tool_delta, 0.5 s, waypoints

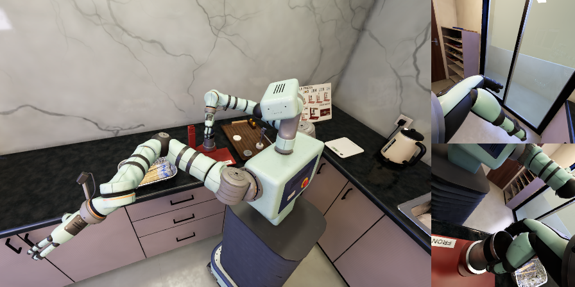R -2 698 919, 0 100 0, -22 0 -98, 56, tips 11 5 104, 17 74 105, 3 73 105. L -392 522 249, -80 57 18, 22 0 97, 81, tips 13 10 103, 18 -89 104, 3 -90 105. Base. Camera 918, 3 64 77, 100 -5 0

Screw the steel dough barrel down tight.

R499500500500500390509t501495500i500504500m501504500 L500500501500500499500 B500500500
